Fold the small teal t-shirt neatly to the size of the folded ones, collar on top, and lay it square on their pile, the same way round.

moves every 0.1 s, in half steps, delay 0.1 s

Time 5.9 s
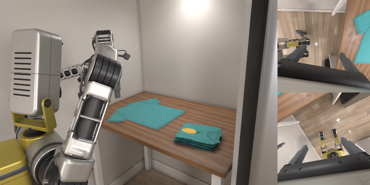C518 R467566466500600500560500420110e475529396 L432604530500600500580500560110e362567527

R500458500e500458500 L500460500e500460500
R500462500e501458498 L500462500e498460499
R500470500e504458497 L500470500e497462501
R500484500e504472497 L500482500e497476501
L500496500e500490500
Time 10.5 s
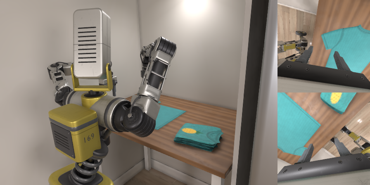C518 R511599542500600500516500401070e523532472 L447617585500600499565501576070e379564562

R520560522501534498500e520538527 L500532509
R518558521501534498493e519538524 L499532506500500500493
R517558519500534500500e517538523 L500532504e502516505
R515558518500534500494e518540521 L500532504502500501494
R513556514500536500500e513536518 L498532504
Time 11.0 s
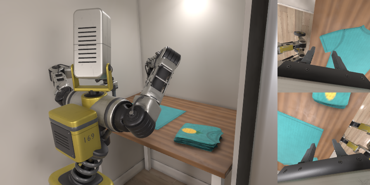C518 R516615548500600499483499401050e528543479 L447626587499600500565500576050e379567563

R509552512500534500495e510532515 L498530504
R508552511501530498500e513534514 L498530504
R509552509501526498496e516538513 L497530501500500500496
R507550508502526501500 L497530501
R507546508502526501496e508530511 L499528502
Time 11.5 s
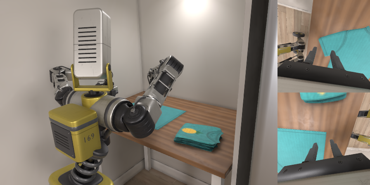C518 R518629551500600500456500410041e532552483 L446634588499600500565500576046e379570564

R506544506500524500500e510534510 L499528502
R504544505500524500496e511536509 L499528502500500500496
R504542505500526500500e507530508 L500528500
R503538504500524500500 L500524500
R502524501500514500500 L498516499
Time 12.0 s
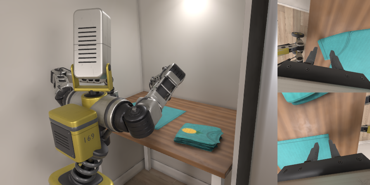C518 R520641552500600500436499423033e533560486 L446641588499600500565500576042e379571565

hold
R500500500 L500500500
hold
R500502500 L502502501
R497514501e504514502 L502514501
R497528501e508526502 L499526502
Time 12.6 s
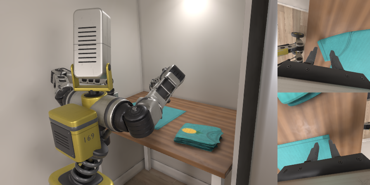C518 R519643552500600500435500424033e534562487 L446643588500600500565500576042e380572565

R499532502e504528505 L498532504e502520505
R498530504e501522507 L501530503e497524501
R496526503 L499528502
R497524501 L499524502
R500522500 L500520500
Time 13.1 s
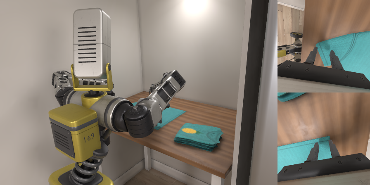C518 R519651553500600500435499424033e534568488 L446651589499600500565500576042e380576566

R500516500 L500516500
R500514500 L500514500
R500512500 L500512500
R500510500 L500510500
R500508500 L500508500
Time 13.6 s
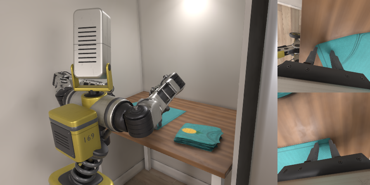C518 R519655553500600500435500424033e534570489 L446655588499600500565500576042e381577566

R500506500 L500506500
hold
R500504500 L499504502
hold
hold
R500504500500500500494 L500504500500500500494
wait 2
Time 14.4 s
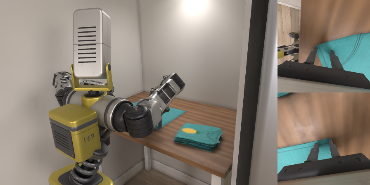C518 R519655553500600500435500424027e534570489 L446655589500600500565500576036e381577566

R500504500
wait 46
R500504500500500500495 L499504502500500500493
hold
hold
hold
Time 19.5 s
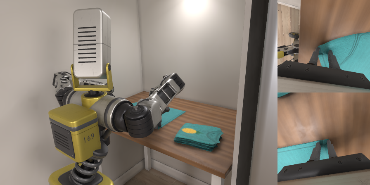C518 R519655553500600501435501424022e534570489 L446655589500600500565500576029e381577566

R500504500497500501494 L498504499500500500495
hold
hold
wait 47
R498504499500500500495 L498504499499500502493
hold
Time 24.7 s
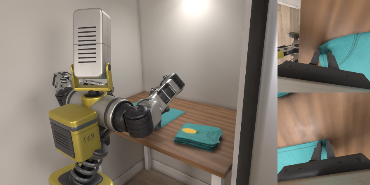C518 R519655553500600500435500424012e533571489 L446655589500600501565500576022e381577566

hold
hold
R500504500499500502496 L500504500500500500495
hold
L500504500498500499497
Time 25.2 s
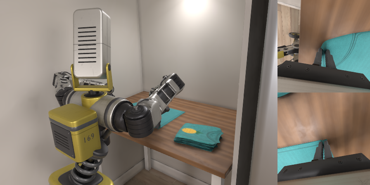C518 R519655553500600500435500424006e533571489 L446655589500600501565500576012e381577566

R498504499500500500500
L497504501500500500503
hold
R500504500
R500504500500500500495 L498504499499500502496
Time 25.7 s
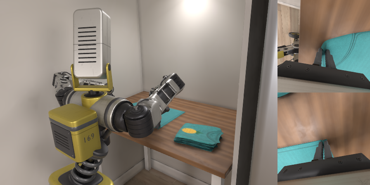C518 R519655553500600500435500424006e533571489 L446655589500600500565499576012e381577566

hold
hold
L500504500500498500497
hold
L498504499500500500504
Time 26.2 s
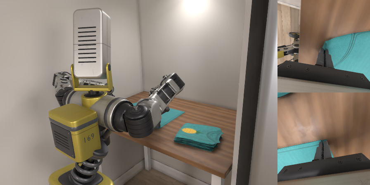C518 R519655553501600500435501424004e533571489 L446655589500600500565500576004e381577566

L498504499500500500495
hold
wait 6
R499500497 L498500499
R499496497 L498496499
R497492496 L497494496
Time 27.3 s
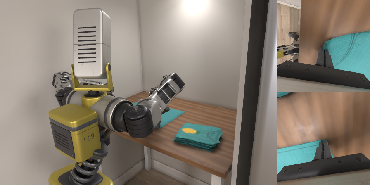C518 R519655553500600500435500424004e534570489 L446655588500600500565499576003e381577566

R498492495 L498492495
R498494492 L498494492
R497498489 L497498489
R493498484 L493498484
R491498479 L491498479
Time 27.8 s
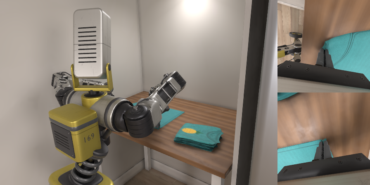C518 R518654551500600500435500424004e535567487 L445654586500600500565499576003e379577565

R491498475 L491498475
R490500472499500502500 L490500472
R488500468 L488500468
R487500465 L487500465
R487498465 L487498465
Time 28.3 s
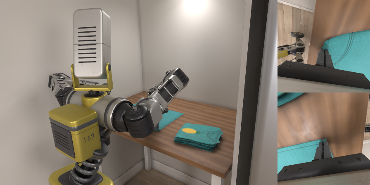C518 R515653542500600500435500424004e538563484 L442653578500600501565499576003e374578562

R487498465 L487498465
R489500466 L488500468
R489500466 L488500468
R488500468 L488500468
R490500472e498480492 L490500472
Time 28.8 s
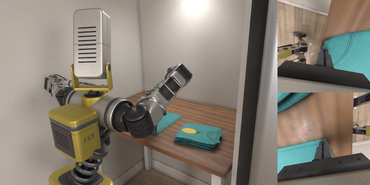C518 R512653534500600500435500424004e540558480 L439653570500600500565499576003e369580559

R490500476e497484494 L492500477
R491500479 L493500480
R494500483 L494500483
R496500486 L493500487
R496500491 L494502490
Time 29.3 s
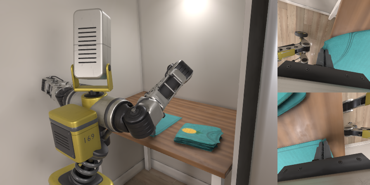C518 R510653528500600500435500424004e540555479 L437653564500600500565500576003e366581558

R497500494 L498502492
R498500495 L498500495
hold
hold
hold
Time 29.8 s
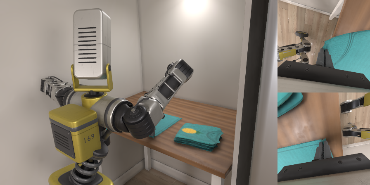C518 R509653527500600500435500424004e540554478 L436653563500600500565500576003e366581557

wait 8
R499498502 L504488502
R501496503 L504476505
R504492502 L507470508e506486501
R504492502 L509472509
R503492504 L509470512
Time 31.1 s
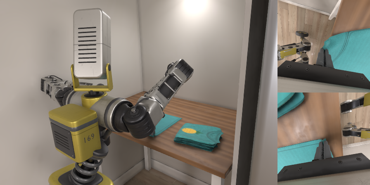C518 R510652527500600500435500424004e540554478 L438647564500600500565500576003e367579558

R504492505 L511470513
R504490505497500501500 L513470514496500503500
R504490505495500504500 L515470515495500504500
R504492505494500506500 L517468519495500504500
R508490507495500504500 L520468522495500504500
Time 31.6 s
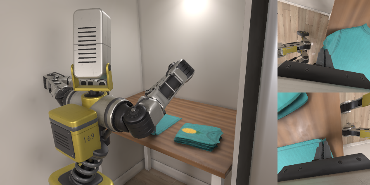C518 R511649529497600497435496424004e542555477 L441639568498600498565503576003e371576560

R507490508495500504500 L520470525494500506500
R509490509494500506500 L520474525494500506500
R509492509493500505500 L524478527493500505500
R509494509493500505500 L526480528492502507500
R508496511492500507500 L527482531492500507500
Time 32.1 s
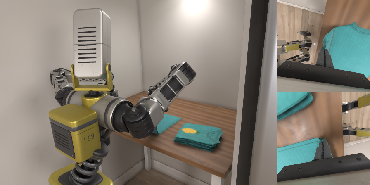C518 R513647531492599491435488425004e543557478 L448631576492599490565513575003e381571565

R509496512491500509500 L527484533493500508500e547478514
R508496511492500507500 L527488533493500508500
R509496509492500507500 L528490532492500507500
R510498510492500507500 L528496532492500507500
R510500510492500507500 L528500532494500506500
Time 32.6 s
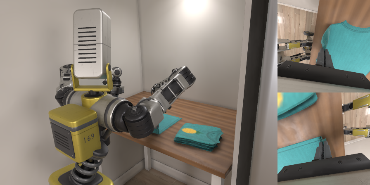C518 R516646534486598484436479426004e543563480 L455629584486598484564522574003e395568569

R509502509492500507500 L528502532494500506500
R508502511494500506500 L527504531493500505500
R509502509494500506500 L524506527493500505500
R507502508493500505500 L520504525494500506500
R505502507493500505500 L518504521494500506500
